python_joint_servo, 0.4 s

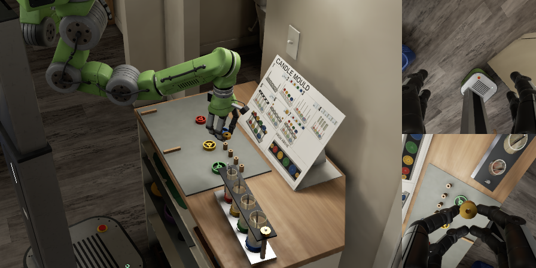R joints 37 -25 89 49 120 149 -118, 395 -431 204, 1 1 -100, -94 -35 -1, 22, tips 18 -20 146, 18 19 146, -18 8 143, -18 -8 143. L joints 45 -20 93 45 105 165 -172, 363 479 249, 0 0 -100, 61 -79 0, 126, tips 18 74 147, 18 -74 147, -18 -74 147, -18 74 147. Torso joints 836. Base. Camera -372 -1475 1200, 44 66 -61, 84 -55 0
right.servo_j([0.648, -0.439, 1.556, 0.859, 2.096, 2.595, -2.059])
right.gripper.move(0.022)
right.move_thumb(0.018, -0.020, 0.146)
right.move_index(0.018, 0.019, 0.146)
right.move_middle(-0.018, 0.008, 0.143)
right.move_ring(-0.018, -0.008, 0.143)
left.servo_j([0.785, -0.358, 1.628, 0.791, 1.828, 2.879, -3.010])
left.gripper.move(0.126)
left.move_thumb(0.018, 0.074, 0.147)
left.move_index(0.018, -0.074, 0.147)
left.move_middle(-0.018, -0.074, 0.147)
left.move_ring(-0.018, 0.074, 0.147)
torso.move(0.836)
base.move(0.000, 0.000, 0.000)

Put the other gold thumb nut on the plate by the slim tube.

right.servo_j([0.782, -0.385, 1.445, 0.860, 2.179, 2.477, -2.111])
right.gripper.move(0.008)
right.move_thumb(0.018, -0.012, 0.143)
right.move_index(0.018, 0.008, 0.142)
right.move_middle(-0.018, 0.007, 0.142)
right.move_ring(-0.018, -0.008, 0.142)
left.servo_j([0.785, -0.356, 1.625, 0.792, 1.828, 2.878, -3.009])
